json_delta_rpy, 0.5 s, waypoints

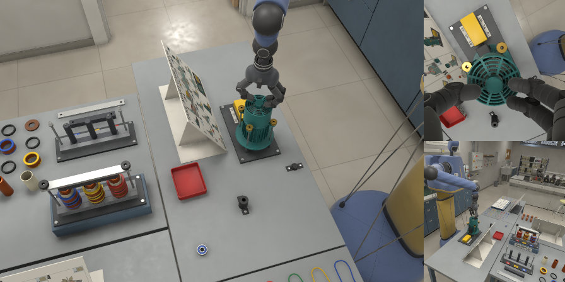R 631 -345 260, -3 1 -100, -85 52 3, 38, tips 0 -31 159, 15 30 160, -15 30 160. Base. Camera 1033 484 1357, -15 -54 -83, -96 27 0

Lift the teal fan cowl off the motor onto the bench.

{"arm": {"position": {"x": -0.8, "y": -0.5, "z": -25.6}, "rotation": {"roll": 0.0, "pitch": -0.3, "yaw": 0.0}, "thumb": {"thumb_x": 0.0, "thumb_y": -0.4, "thumb_z": 0.1}, "index": {"index_x": 0.0, "index_y": 0.4, "index_z": 0.0}, "middle": {"middle_x": 0.0, "middle_y": 0.4, "middle_z": 0.0}}}
